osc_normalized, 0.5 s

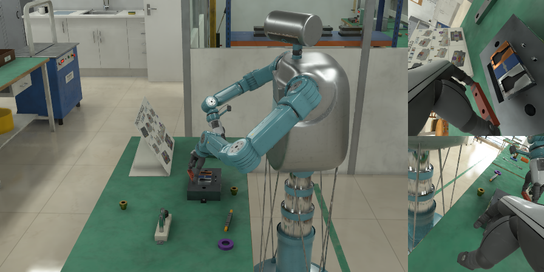R 323 -220 103, -34 -1 -94, 1 100 -1, 34, tips 15 13 124, 15 80 126, 6 43 74. L 462 51 96, 33 11 -94, -31 95 0, 58, tips 16 2 125, 15 -97 126, 7 -44 63. Base. Camera 308 1810 983, 5 -93 -38, -100 -5 -1

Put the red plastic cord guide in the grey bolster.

[0.000, 0.000, 0.000, 0.000, 0.000, 0.000, 0.28, 0.000, 0.000, 0.000, 0.000, 0.000, 0.000, 0.000, 0.000, 0.000, -0.540, -0.274, -0.031, -0.003, -0.009, -0.417, 0.11, 0.000, 0.000, 0.000, 0.000, 0.000, 0.000, 0.000, 0.000, 0.000, 0.000, 0.000, 0.000]
